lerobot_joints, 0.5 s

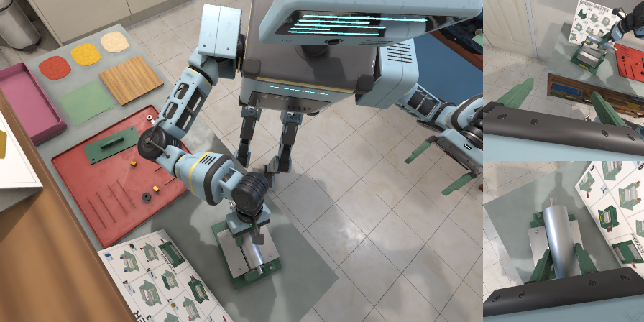R joints 93 27 -62 104 -127 96 33, 568 -96 190, 41 9 -91, 49 -86 13, 43. L joints 22 60 50 134 -76 90 -5, 367 368 351, 58 -52 -62, -67 -75 1, 110. Torso joints 413. Base. Camera 664 -170 947, -41 4 -91, -10 99 9
{"right_j1.pos": 93.4, "right_j2.pos": 26.8, "right_j3.pos": -62.2, "right_j4.pos": 104.1, "right_j5.pos": -127.0, "right_j6.pos": 95.8, "right_j7.pos": 33.4, "right_grip.pos": 39, "left_j1.pos": 21.6, "left_j2.pos": 60.4, "left_j3.pos": 49.6, "left_j4.pos": 134.0, "left_j5.pos": -75.9, "left_j6.pos": 90.3, "left_j7.pos": -5.4, "left_grip.pos": 100, "t1.pos": 412.6, "forward.pos": 0.0, "left.pos": 0.0, "turn_left.pos": 0.0}

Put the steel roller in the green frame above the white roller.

{"right_j1.pos": 91.0, "right_j2.pos": 24.5, "right_j3.pos": -64.6, "right_j4.pos": 101.5, "right_j5.pos": -130.5, "right_j6.pos": 92.5, "right_j7.pos": 34.4, "right_grip.pos": 30, "left_j1.pos": 21.6, "left_j2.pos": 60.3, "left_j3.pos": 49.8, "left_j4.pos": 134.0, "left_j5.pos": -75.9, "left_j6.pos": 90.5, "left_j7.pos": -5.5, "left_grip.pos": 100, "t1.pos": 412.9, "forward.pos": 0.0, "left.pos": 0.0, "turn_left.pos": 0.0}
